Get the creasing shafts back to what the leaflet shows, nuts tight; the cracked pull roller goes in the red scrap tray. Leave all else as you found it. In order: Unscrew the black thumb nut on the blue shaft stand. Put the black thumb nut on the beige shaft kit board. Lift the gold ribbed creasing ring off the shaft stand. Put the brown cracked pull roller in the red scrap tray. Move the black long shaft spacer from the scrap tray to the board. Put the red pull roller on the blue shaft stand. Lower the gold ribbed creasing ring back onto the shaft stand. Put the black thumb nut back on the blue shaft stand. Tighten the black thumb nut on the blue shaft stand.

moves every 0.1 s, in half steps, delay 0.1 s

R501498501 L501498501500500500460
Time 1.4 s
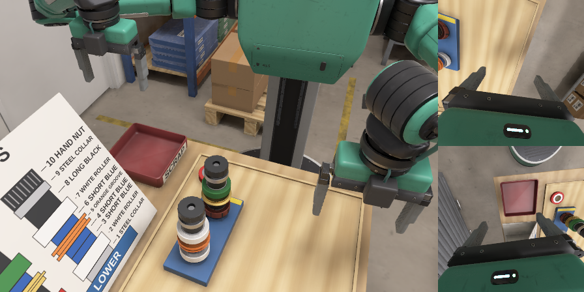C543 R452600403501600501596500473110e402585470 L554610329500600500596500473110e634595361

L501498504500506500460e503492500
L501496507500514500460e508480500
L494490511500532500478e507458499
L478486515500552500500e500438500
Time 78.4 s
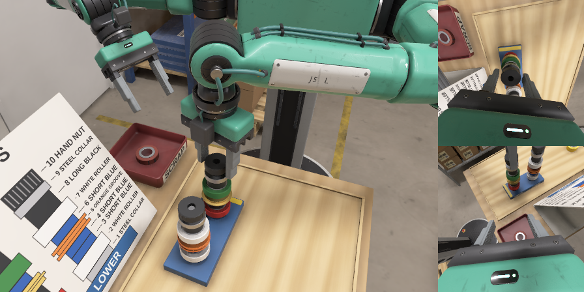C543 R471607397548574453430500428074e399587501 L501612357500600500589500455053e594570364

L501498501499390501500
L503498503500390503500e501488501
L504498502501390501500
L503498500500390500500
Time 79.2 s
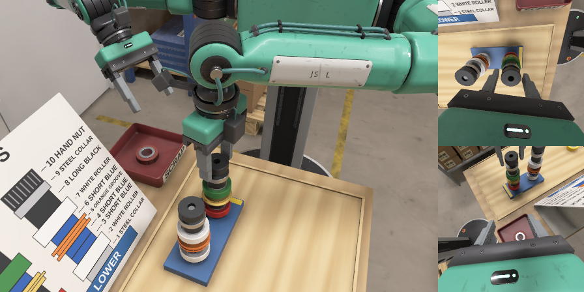C543 R471607397548574453430500428074e399587501 L501612358500600500546500589053e595565365

L503496500499540501500
L504498502500582500500e496510498
L504498502500604500500
L504498502500610500500
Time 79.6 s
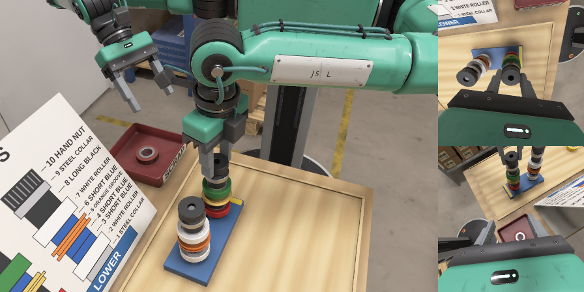C543 R471607397548574453430500428074e399587501 L501612357499600499576501565040e595566365

L504498502500610500500e493512498
L504498502500612500500
L504498502499612499500
L504498502499612499500e492510500
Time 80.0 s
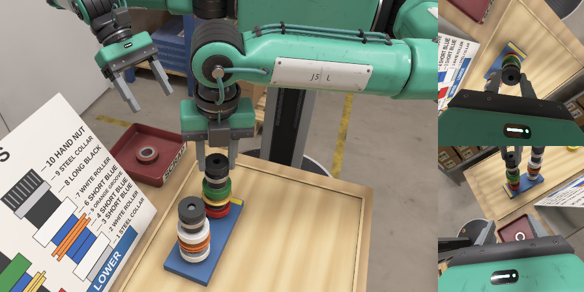C543 R471607397548574453430500428074e399587501 L501612357499600500599501487040e595569364

L504498502499610499500
L504498502499612499500e493504501
L504498502499610499500
L504498502499612499500
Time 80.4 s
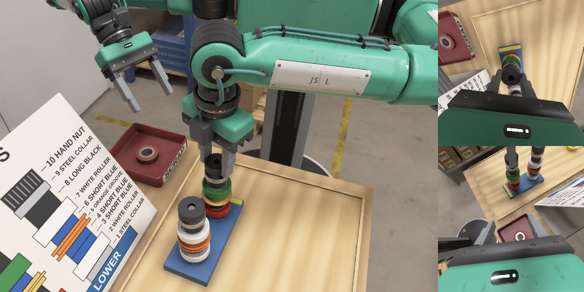C543 R471607397548574453430500428074e399587501 L501612357499600500557501418040e594571364

L504498502497610500500e494506500
L504498502497612500500
L504498502497612500500
L503498500497610500500e493504501
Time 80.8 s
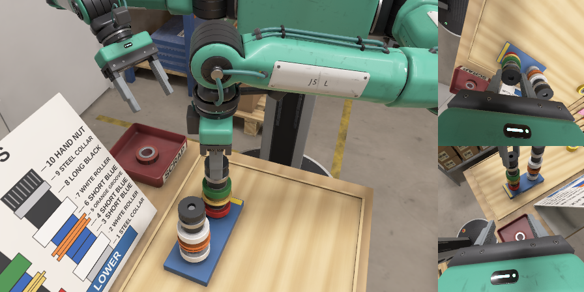C543 R471607397548574453430500428074e399587501 L501612357499600500477500403040e594573364

L503498500497612500500
L503498500499612501500
R503498500 L503498500499610501500e497504500
L503498500499610501500
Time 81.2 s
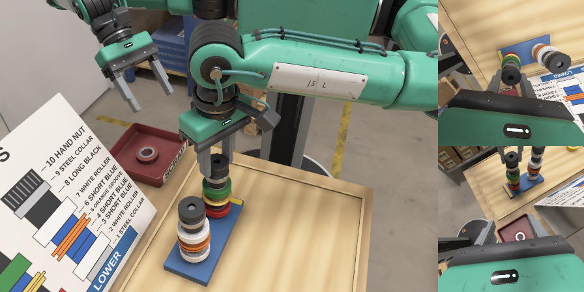C543 R471607397548574453430500428074e399587501 L501612357500600500412500452040e593574364

L503498500499612501500
L503498500499612501500
L503498500499610501500e497502500
L503498500499610501500
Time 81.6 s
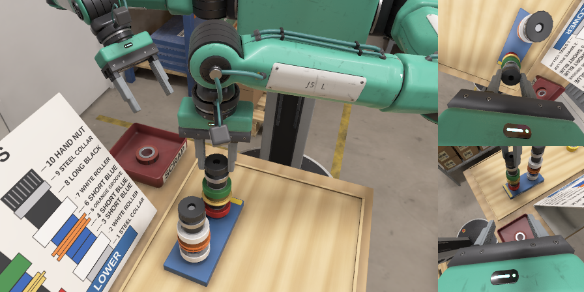C543 R471607397548574453430500428074e399587501 L501612357500600500406500533040e593575364

L503498500499608501500
L503498500499596501500
L503498500500560500500e499498501
L503498500500522500500
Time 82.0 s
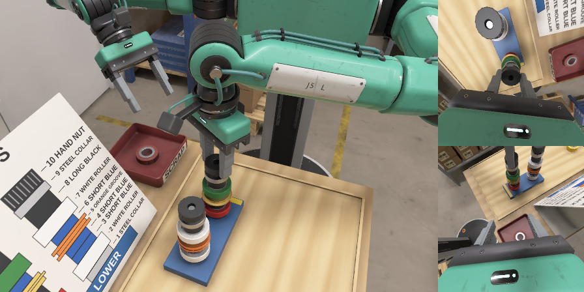C543 R471607397548574453430500428074e399587501 L501612357500600499452501588040e593576364

hold
hold
L503498500500458503514
L503498500500414503513
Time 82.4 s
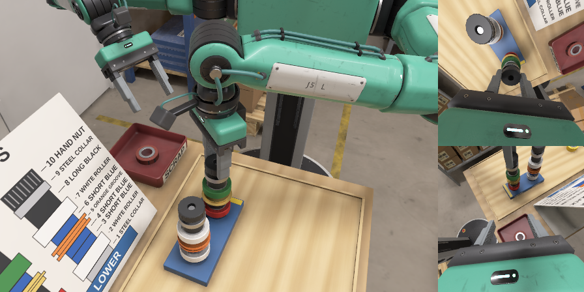C543 R471607397548574453430500428074e399587501 L501612357500600499453500588041e594576364

L503498503500394500500
L501498504500390500500e494490503
L501498504500390500500
L503496503500388500500
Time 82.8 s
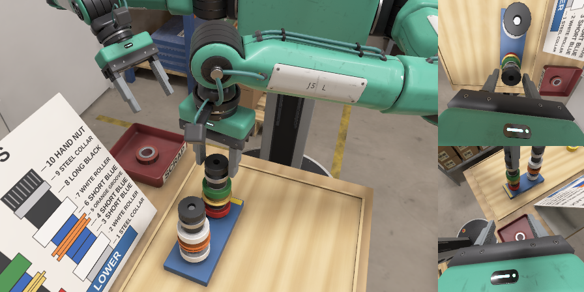C543 R471607397548574453431500428074e399587501 L501612357499600499404500528053e594574364

L504498502500388500500
L503500500500388500500e499494501
L503500500501388501500
L501498501500388500500
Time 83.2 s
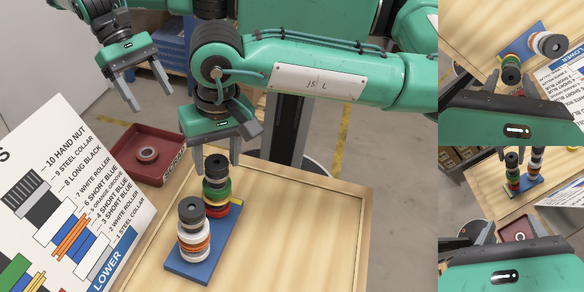C543 R471607397548574453430500428074e399587501 L501612357500600499415499447053e594574364

L503498503500390500500e499496501
L503498503500390500500
L504498502500390500500e499494501
L503498503500390500500
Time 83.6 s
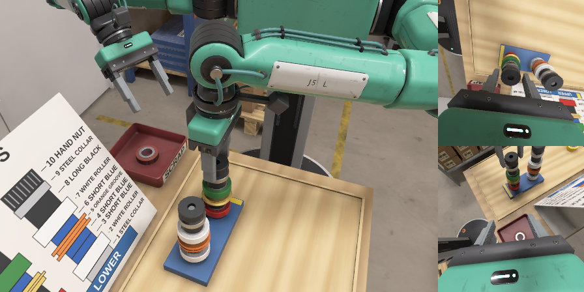C543 R471607397548574453430500428074e399587501 L501612357500600500482500402053e594572364

L501496501499390501500e497488503
L501498501500388503500
L504498502501388501500
L504498502501390501500e496494501
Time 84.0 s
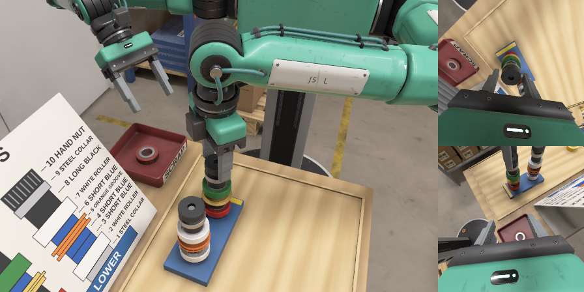C543 R471607397548574453430500428074e399587501 L501612357499600499561500421053e594571364

L503498500500390500500
L501498501500390500500e497490503
L503498503500388500500
L503496503500388500500
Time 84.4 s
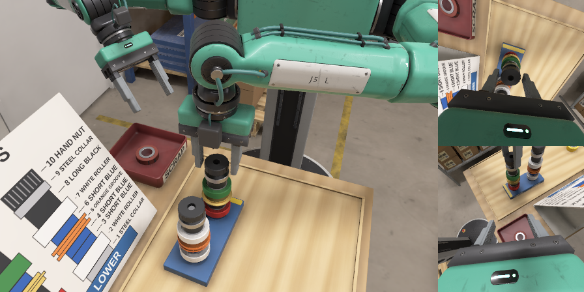C543 R471607397548574453430500428074e399586501 L501612357500600499600500492053e594568364

L504498502501388501500e500488503
L503498500500390503500
L503498500499394501500
L503498503500402500500
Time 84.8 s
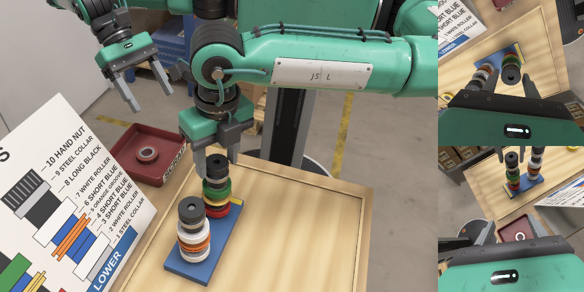C543 R471607397548574453430500428074e399587501 L501612357499600499573501569053e595566365

L503498503500440500500
L501498501500486500477
L503498500500540500500e499498501
L504498502500582500500
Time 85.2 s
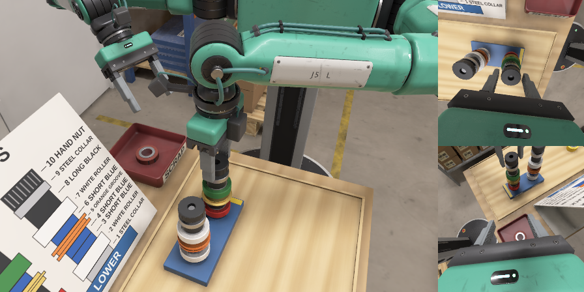C543 R471607397548574453430500428074e399587501 L501612357500600499548501588040e595565365

L503498500500604500500
L503498500500610500500
L504498502500610500500e496512498
L504498502500610500500
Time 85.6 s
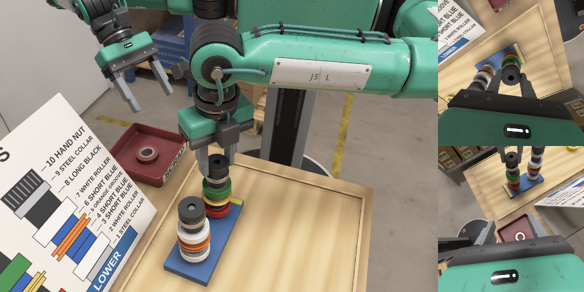C543 R471607397548574453430500428074e399587501 L501612357499600499596501529040e595568364

L504498502500612500500
L504498502500612500500e494508500
L504498502500610500500
L504498502499610499500
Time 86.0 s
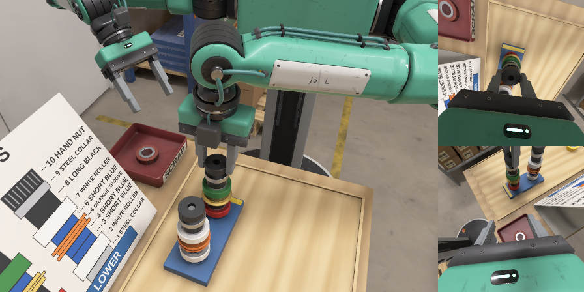C543 R471607397548574453430500428074e399587501 L501612357499600500586500448040e595570364

L504498502499612499500e494510500
L504498502500610500500
L504498502500612500500e494508500
L504498502499612499500
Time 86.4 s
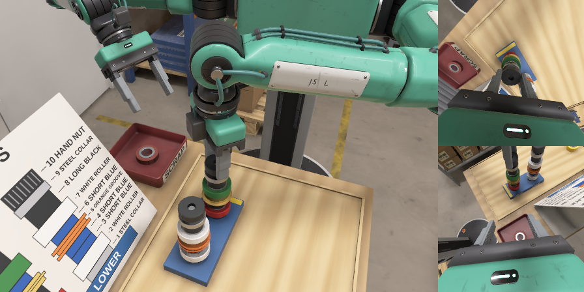C543 R471607397548574453430500428074e399587501 L501612357499600500519500402040e594572364

L504498502499610499500
L503498500500610500500e496504501
L503498500499610501500
L503498500497612500500
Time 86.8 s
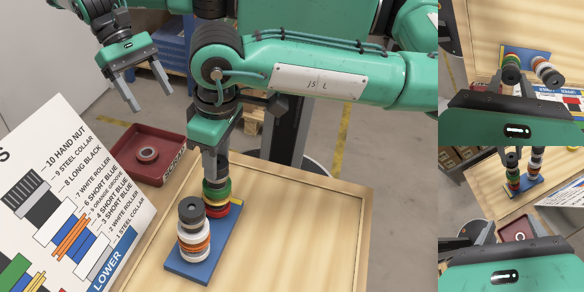C543 R471607397548574453431500428074e399587501 L501612357499600500440500420040e594574364

L503498500497612500500e497508500
L503498500499610501500
L503498500499610501500e497504500
L503498500499612501500
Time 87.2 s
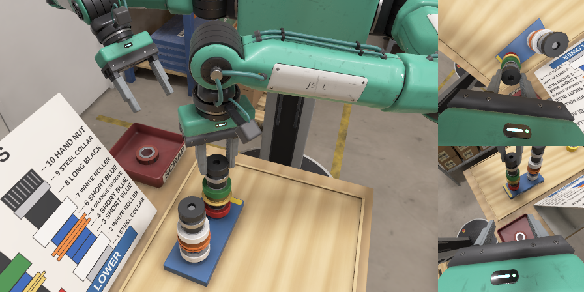C543 R471607397548574453430500428074e399587501 L501612357500600500400500491040e594575364

L503498500499612501500
L503498500499612501500e497504500
L503498500499608501500
L503498500499596501500
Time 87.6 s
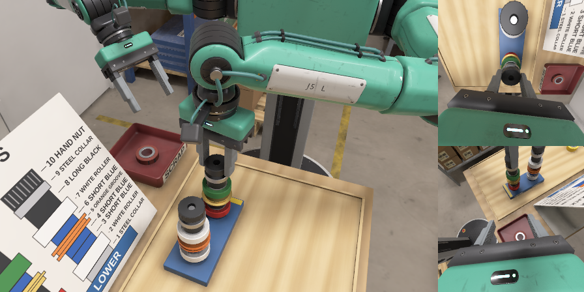C543 R471607397548574453430500428074e399586501 L501612357500600500427500568040e593576363

L503498500499558501500
L503498500500522500500
hold
hold
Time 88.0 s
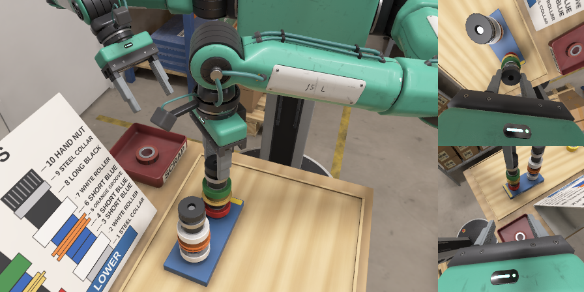C543 R471607397548574453430500428074e399586501 L501612357500600500456500590040e593577363

L503498500499456501515e499490501
L503498500499412501513
L503498503501392501500
L501498504501390501500
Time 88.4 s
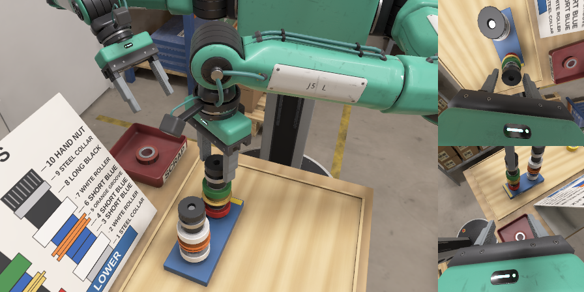C543 R471607397548574453430500428074e399587501 L501612357499600499423500564053e594576363

L503498503500390500500e499494501
L503498503500388500500
L501496501500388500500
L503498500500390500500e499496501
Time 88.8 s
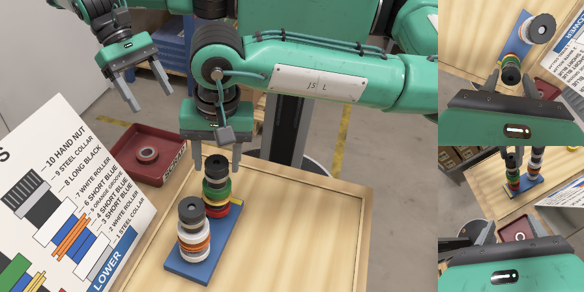C543 R471607397548574453430500428074e399587501 L501612357499600499401499486053e594575364

L504498502500390500500
L504498502500390500500e499494501
L501498501500390500500
L501498501500390500500e497492503
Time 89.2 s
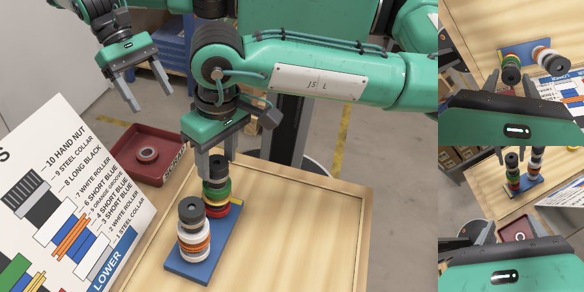C543 R471607397548574453430500428074e399586501 L502612357500600499444499417053e594573364

L503498503501388501500
L504498502501388501500
L504498502500390500500e499494501
L501498501500390500500
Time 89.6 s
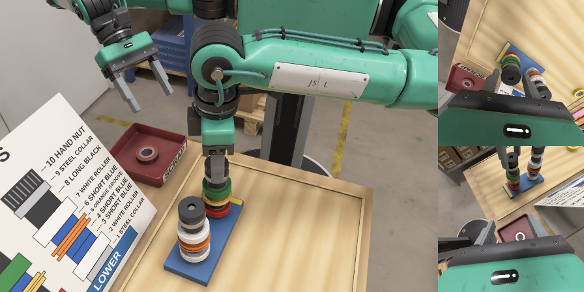C543 R471607397548574453430500428074e399587501 L502612357499600500524500403053e594572364

L501496501500390500500e497490503
L503498503500388500500
L503498503500390500500
L503500503499388501500e499494501
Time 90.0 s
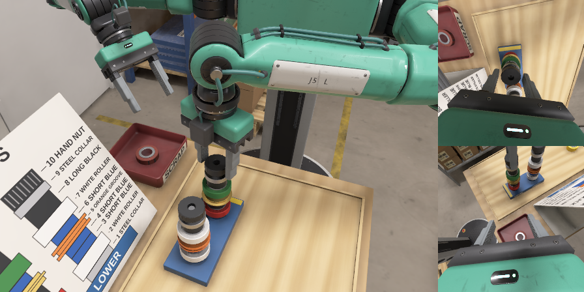C543 R471607397548574453430500428074e399587501 L501612357500600499588500453053e594570364

L503498500499388501500
L503496500501388501500e500488503
L503498500501388501500
L503498503500390500500
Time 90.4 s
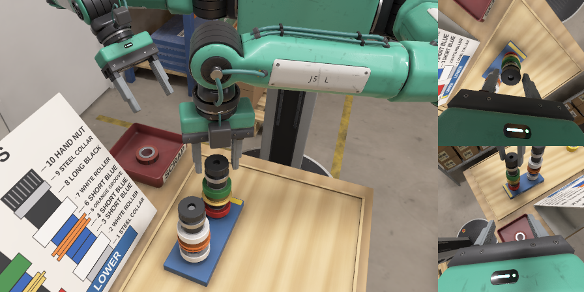C543 R471607397548574453430500428074e399587501 L501612357500600500594500534053e595568365

L503498503499394501500e497488503
L501498501499404501500
L504498502501438501500
L504498502501486501477
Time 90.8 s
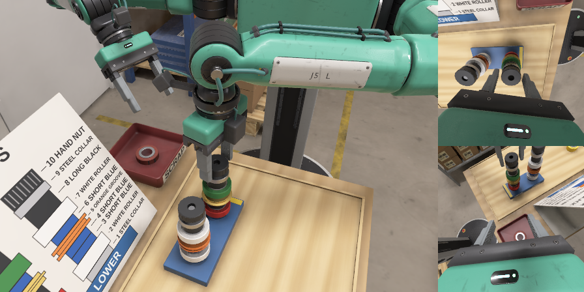C543 R471607397548574453430500428074e399587501 L501612357500600499546501589053e595566365

L503498500500540500500
L501498501499582499500e496504501
L501498501500602500500
L503498503500610500500
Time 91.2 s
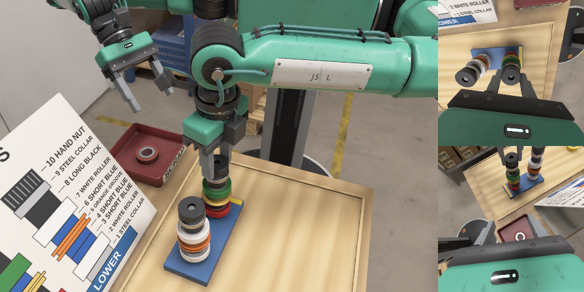C543 R471607397548574453431500428074e399587501 L501612357500600499575501566040e595567365

L503498503500612500500
L503498503500612500500e494510500
L503498503500612500500
L503498503500610500500
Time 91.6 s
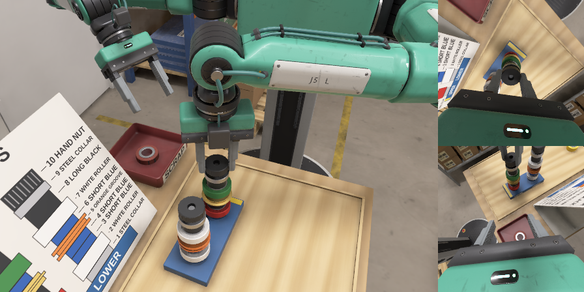C543 R471607397548574453430500428074e399587501 L501612357499600500599500488040e594570364

L503498503500610500500e497506500
L503498503500612500500
L504498502500612500500
L504498502500610500500
